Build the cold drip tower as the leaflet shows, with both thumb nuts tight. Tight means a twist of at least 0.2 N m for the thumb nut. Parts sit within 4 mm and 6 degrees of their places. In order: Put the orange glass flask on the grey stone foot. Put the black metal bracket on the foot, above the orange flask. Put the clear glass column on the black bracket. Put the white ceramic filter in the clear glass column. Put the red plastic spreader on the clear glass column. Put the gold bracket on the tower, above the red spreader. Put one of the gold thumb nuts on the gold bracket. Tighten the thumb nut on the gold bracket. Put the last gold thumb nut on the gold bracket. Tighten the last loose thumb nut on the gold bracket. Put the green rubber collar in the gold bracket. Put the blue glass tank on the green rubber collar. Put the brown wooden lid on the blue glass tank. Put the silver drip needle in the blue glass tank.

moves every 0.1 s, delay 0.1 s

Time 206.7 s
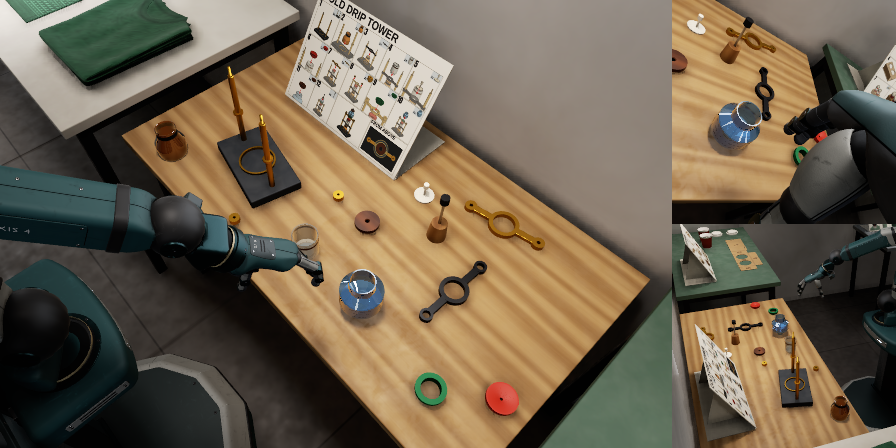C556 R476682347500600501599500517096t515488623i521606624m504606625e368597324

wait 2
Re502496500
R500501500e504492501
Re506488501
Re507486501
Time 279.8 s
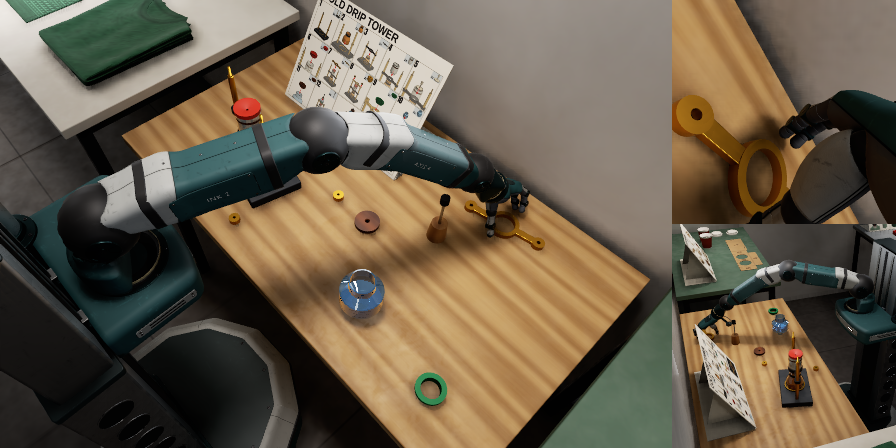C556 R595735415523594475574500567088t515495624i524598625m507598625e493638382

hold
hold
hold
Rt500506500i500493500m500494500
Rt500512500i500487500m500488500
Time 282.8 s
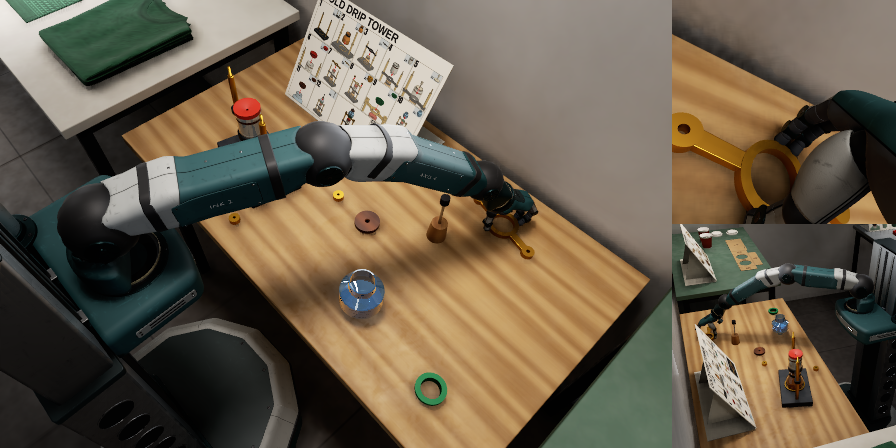C556 R595737414500600503597500524063t514507624i524584625m506585625e494643380

R500500498511514501500
R500500497511514501500
R500500497511514500500
R499500498510513500500
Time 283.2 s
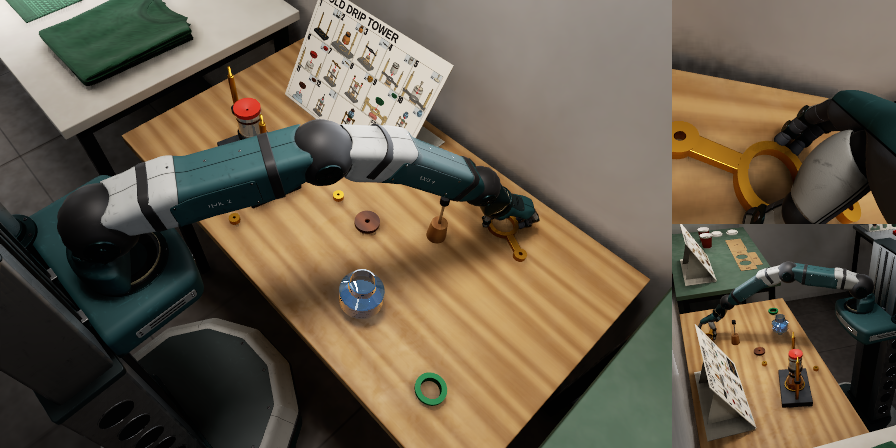C556 R596737414500598519600500503063t515507625i524585625m506585625e494641379

R499500498509511500500i498494500
R499500499506508500500
R500500499504505500500
R500501500
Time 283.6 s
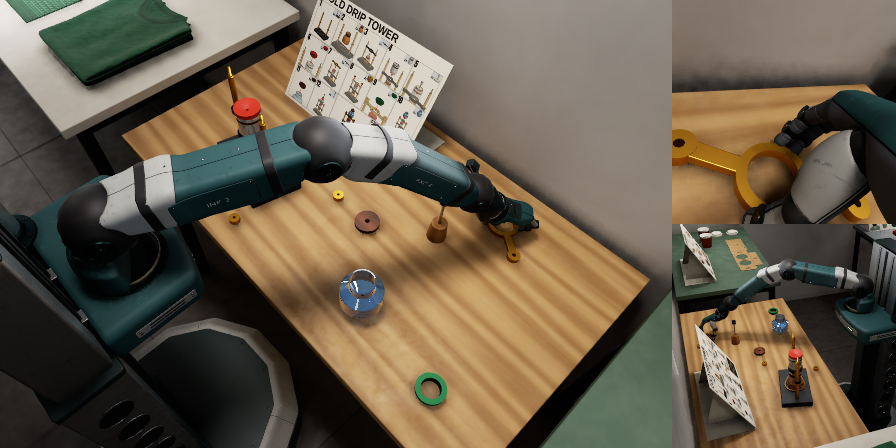C556 R595737414504595532599500487063t516507625i524585625m506585625e494638378

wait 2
Rt501506500i500497500m500497500
Rt499500500i501500500m500500501
Rt500498500i500502500m500502500
Rt500496500i499505500m500505500
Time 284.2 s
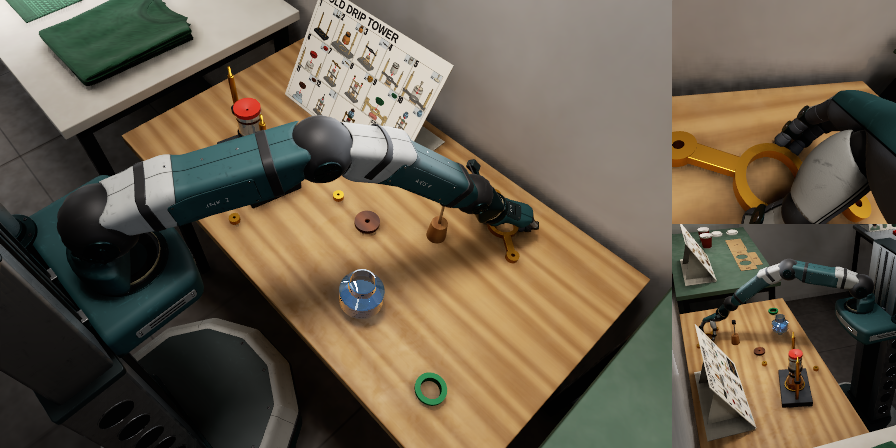C556 R596737414505594533599500485064t516506625i524585626m506585625e494638378

Rt500490500i499512500m500512500
Rt500489500i500511500m500516500
Rt500493500m500515500
Rm499511500
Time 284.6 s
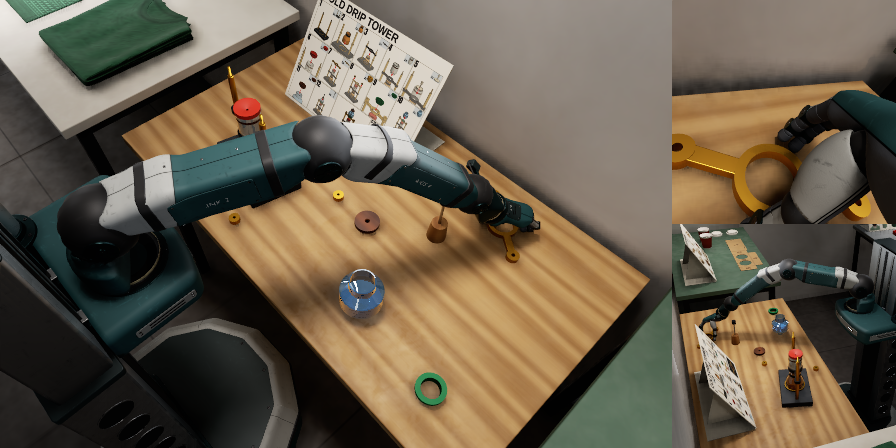C556 R596737414505594533599500485083t515497625i523596626m507594625e494638378

R500500501499499500500t500501500
R500500501497497499500
R500500502495493499500m499500500
R500500502492490498500m500496500
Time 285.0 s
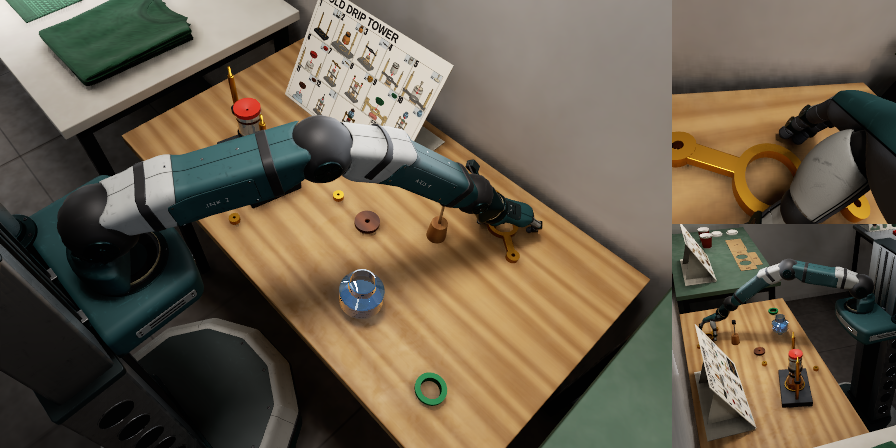C556 R596737414505595532599499487091t515495625i524598626m506605625e494638378

R500499502490488498500m500495501
R500499502490487498500m501495501
R500500502490487497500
R500500502489487497500m500498500
